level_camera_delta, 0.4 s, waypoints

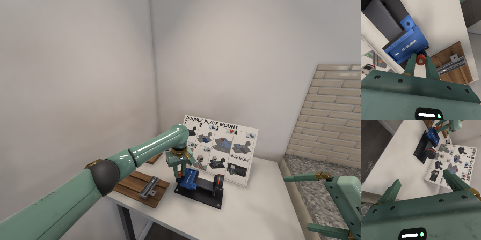R 326 345 244, -48 67 57, -28 -73 62, 110. L -4 468 468, 1 100 1, -94 1 -35, 24. Base. Head 15 23. Camera 573, 0 39 92, 100 0 0

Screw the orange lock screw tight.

R500500499 L500499500500608501488 B500500500
